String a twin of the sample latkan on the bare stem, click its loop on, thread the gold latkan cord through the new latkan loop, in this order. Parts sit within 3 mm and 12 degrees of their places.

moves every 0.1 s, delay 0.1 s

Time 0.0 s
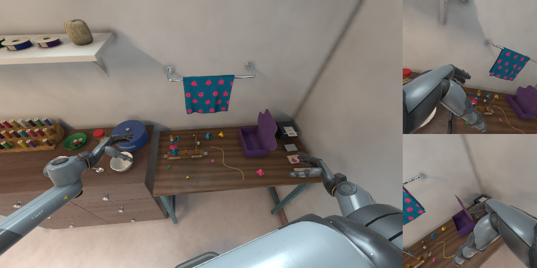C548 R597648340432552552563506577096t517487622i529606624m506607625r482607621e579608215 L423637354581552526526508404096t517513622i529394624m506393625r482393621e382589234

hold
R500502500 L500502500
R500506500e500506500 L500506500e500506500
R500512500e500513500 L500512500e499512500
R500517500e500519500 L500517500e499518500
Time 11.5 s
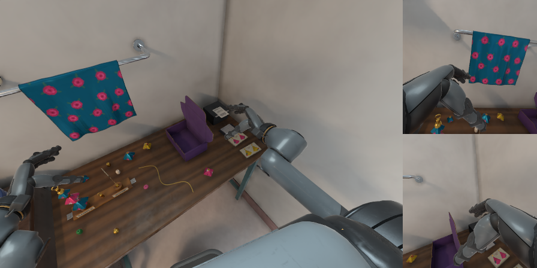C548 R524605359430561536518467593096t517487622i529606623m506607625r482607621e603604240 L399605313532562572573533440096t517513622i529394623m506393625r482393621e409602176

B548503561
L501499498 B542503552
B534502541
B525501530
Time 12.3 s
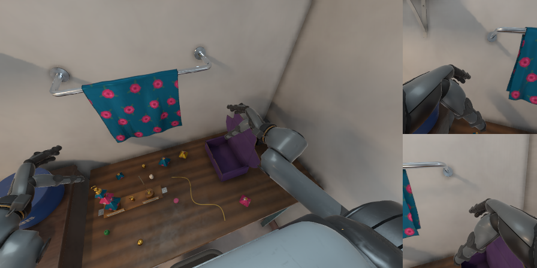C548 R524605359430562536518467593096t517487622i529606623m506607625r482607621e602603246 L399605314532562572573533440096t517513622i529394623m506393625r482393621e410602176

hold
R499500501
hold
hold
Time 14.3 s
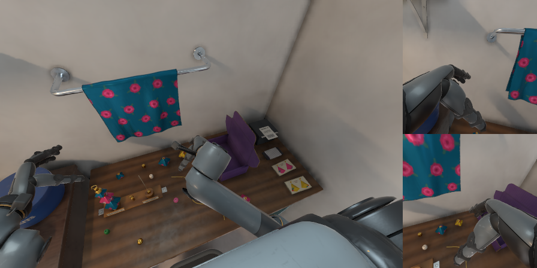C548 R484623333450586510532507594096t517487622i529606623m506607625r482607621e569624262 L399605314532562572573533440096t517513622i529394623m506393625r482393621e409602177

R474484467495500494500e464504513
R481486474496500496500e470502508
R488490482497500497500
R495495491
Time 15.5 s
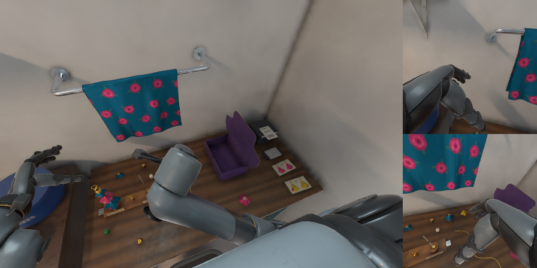C548 R473616319458591504534511594092t517487622i529606623m506586623r483595622e551626269 L399605314532562572573533440096t517513622i529394623m506393625r482393621e409602177

Rm500470460r503456448
Rr501484459
Rm500497491
Rm500500495r500500494
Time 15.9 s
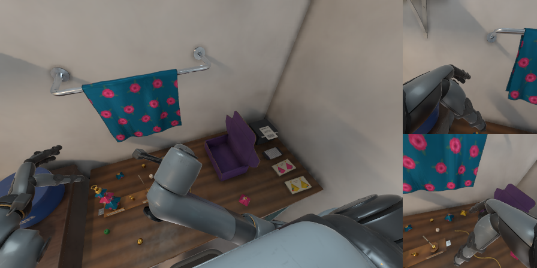C548 R473616319458591504534511594071t517487622i529605624m506544579r487540570e551626269 L399605314532562572573533440096t517513622i529394623m506393625r482393621e409602177

R500501501t500503501i499492502m500500496
R498507507t500508502i499487502
R495516515t500511502i499485501
R492526523t500510501i499489500e506498507
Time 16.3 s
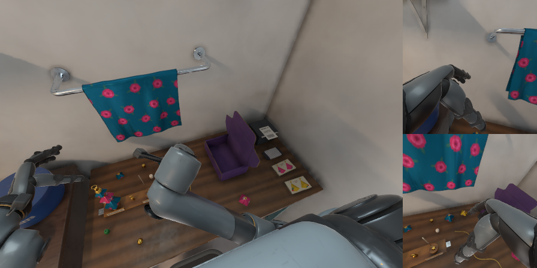C548 R472618321458591504534511594061t517492623i528595625m506544575r487540567e551626269 L399605314532562572573533440096t517513622i529394623m506393625r482393621e409602177

R490533530t500511500i499491500e512495519
R489537534t500510500i500496500e510495521
R489537536t500501500e503496516
R488538535t500512500i499486499m500500498r500500498e498497513
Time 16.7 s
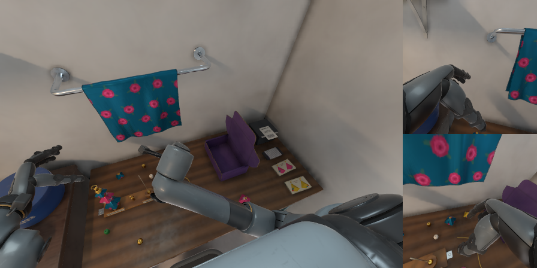C548 R467633334459591504533511594043t517505624i527585625m506544575r487540567e554624275 L399605314532562572573533440096t517513622i529394623m506393625r482393621e409602177

R487538535t500503500i500499500m500500501r500501500
R488538535t500502500m500500501
R488537535t500498499m500500501r500500501
R489536534
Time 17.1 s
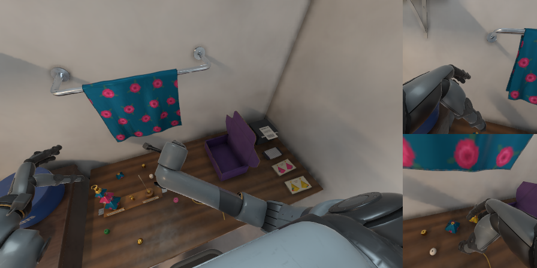C548 R462649350459591504533511594038t517509624i527583625m506544575r487541567e552623281 L399605314532562572573533440096t517513622i529394623m506393625r482393621e409602177

R489533531e491491521
R491526524e497489524
R495517517e497492517
R498508508
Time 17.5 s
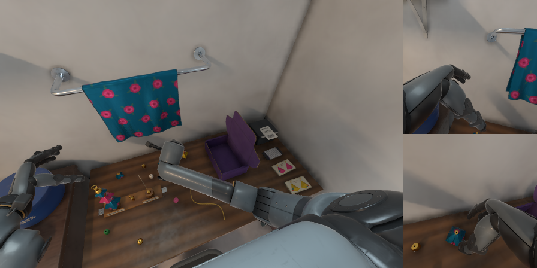C548 R457662361459591504533511594039t517508623i527584625m506544575r487540567e548619289 L399605314532562572573533440096t517513622i529394623m506393625r482393621e409602177

hold
hold
hold
hold
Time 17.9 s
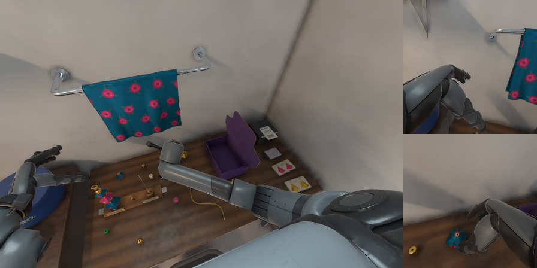C548 R457663363458591504533511594039t517508623i527584625m506544575r487540567e547619291 L399605314532562572573533440096t517513622i529394623m506393625r482393621e409602177

R496507499
R491513498
R489516497500500501500e494497505
R490517497e497495509
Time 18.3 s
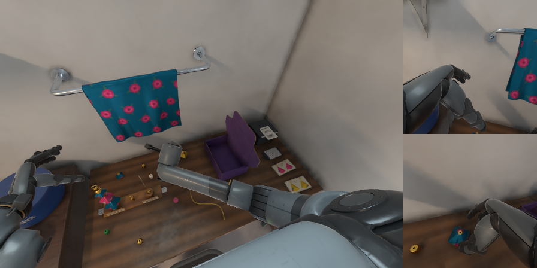C548 R455666362458591504533511594039t517508623i527584625m506544575r487540567e545619290 L399605314532562572573533440096t517513622i529394623m506393625r482393621e409602177

R495517499e497497506
R497516499e496500501
R498512499
R499508500
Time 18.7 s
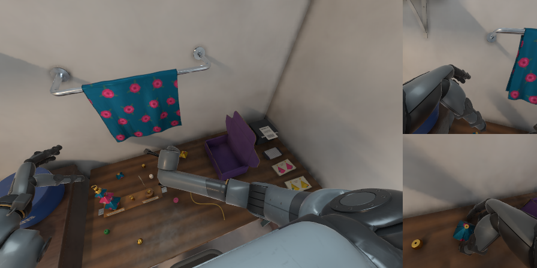C548 R452674361458591504533511594039t517508623i527584625m506544575r487540567e543617293 L399605314532562572573533440096t517513622i529394623m506393625r482393621e409602177

hold
hold
R500505500i500501500
hold
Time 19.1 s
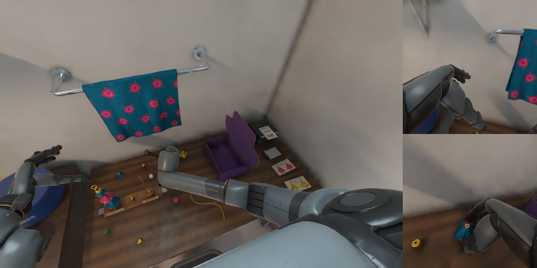C548 R451675362457590505533510594039t517508623i527583625m506544575r487540567e543617293 L399604314532562572573533440096t517513622i529394623m506393625r482393621e409602177

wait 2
R500504500t500503500i500497500
R500503500t500505500i500495500
R500502499
R500501499t500504500i500495500
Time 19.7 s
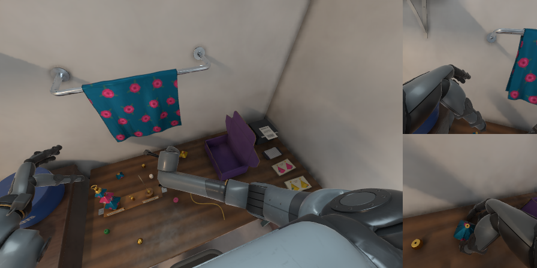C548 R451674361458590505533510594036t517511623i527583625m506544575r487540567e543617293 L399605314532562572573533440096t517513622i529394623m506393625r482393621e409602177

Rt500503500i500495500
R500500499t500503500i500495500
Rt500503500i500495500
Rt500503500i500495500
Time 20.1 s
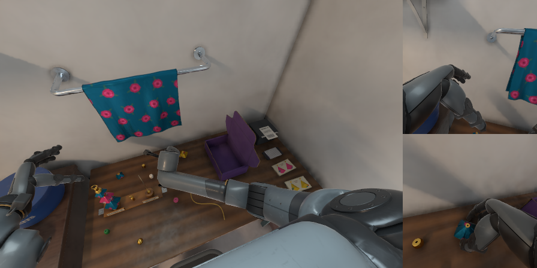C548 R451674361458590504533511594030t517515623i526578625m506544575r487540567e543617293 L399605314532562572573533440096t517513622i529394623m506393625r482393621e409602177

R501501500t500503500i500495500
Rt500500501i500499500
Rt500504500i500496499m500500499r500500499
Rt500506500i499494499m500500497r500500497
R500499500t500507499i499493499
R500493499t500507499m500500497r500500497
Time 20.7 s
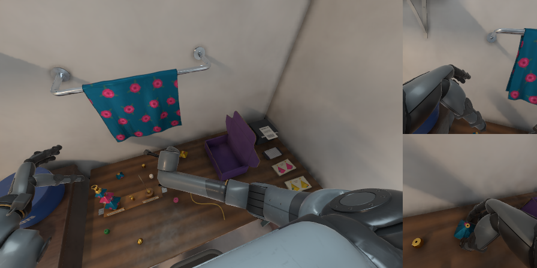C548 R452674361458590504533511594028t517516624i526576625m506544575r487540566e543617293 L399605314532562572573533440096t517513622i529394623m506393625r482393621e409602177

R500485498500499500500m500500497r500500497
R501479492500497500500m500500497
R501475485500494500500m500500497r500501498
R501471479500492500500e517501499
